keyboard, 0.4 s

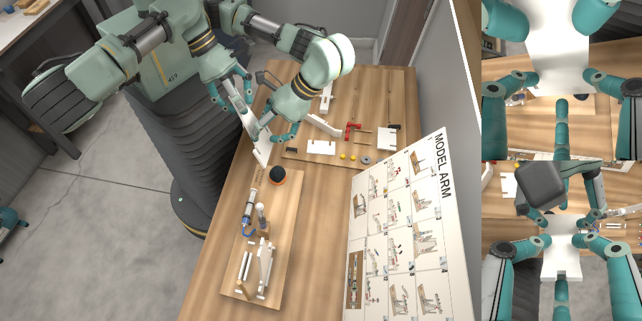R -64 479 507, 38 88 -28, -67 6 -74, 30, tips 0 -23 146, 20 12 146, -20 11 147. L -12 551 478, -58 82 -2, -10 -5 99, 52, tips 0 38 146, 30 -24 146, -22 -12 143. Base. Camera 799, -11 81 58, 99 13 0

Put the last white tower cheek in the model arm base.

R> d2 f3 s1 L> x15
